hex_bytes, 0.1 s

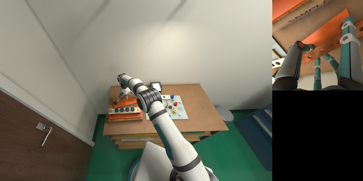R -97 794 590, 5 100 -1, -28 2 96, 32, tips 0 -25 146, 100 -33 140, 14 19 145, -14 19 145, -90 -29 145. Base. Camera 1738, 0 76 65, 100 0 0

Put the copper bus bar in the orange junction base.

7FE805815800800800E3A800800800800800800800800800800800800800800800800800800
